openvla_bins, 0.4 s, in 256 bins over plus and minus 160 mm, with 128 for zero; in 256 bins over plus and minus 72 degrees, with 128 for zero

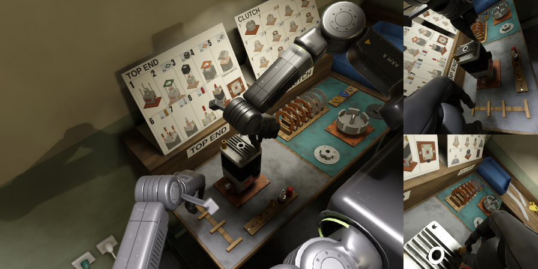R 171 21 933, 10 68 72, 64 -60 48, 1, tips 14 35 124, 16 57 126, 7 45 63, -10 43 56, -22 42 51. L -12 177 797, 10 69 72, -37 70 -61, 13, tips 15 -27 124, 15 -67 126, 7 -43 74, -10 -40 66, -21 -39 60. Base. Camera 1787, -10 -69 -72

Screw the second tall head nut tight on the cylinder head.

128 128 128 127 121 120 10 124 112 133 126 144 134 128 128 128 128 128 128 128 128 128 128 128 128 128 128 128 33 128 128 128 128 128 128 128 128 128 128 128 128 128 128 128 128 128 128
